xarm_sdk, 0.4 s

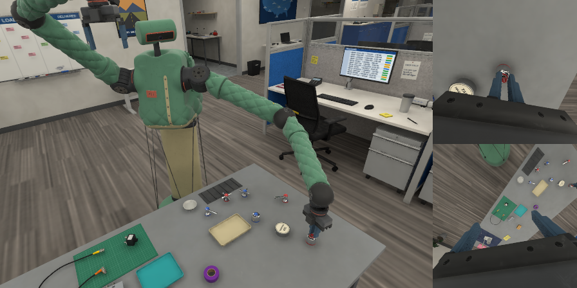R 641 35 805, 0 0 -100, 0 100 0, 110. L 775 795 52, 0 1 -100, 87 50 0, 14. Camera 1520 507 902, -87 -11 -49, -10 99 -6
right.set_servo_cartesian([641.2, 34.6, 804.6, -179.8, -0.1, -180.0])
right.set_gripper_position(850)
left.set_servo_cartesian([775.1, 795.5, 52.5, 179.8, -0.3, 119.8])
left.set_gripper_position(104)

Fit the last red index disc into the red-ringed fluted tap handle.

right.set_servo_cartesian([641.4, 34.1, 804.4, -179.8, -0.2, -179.9])
left.set_servo_cartesian([775.0, 794.6, 49.8, 179.9, -0.3, 120.3])
left.set_gripper_position(220)
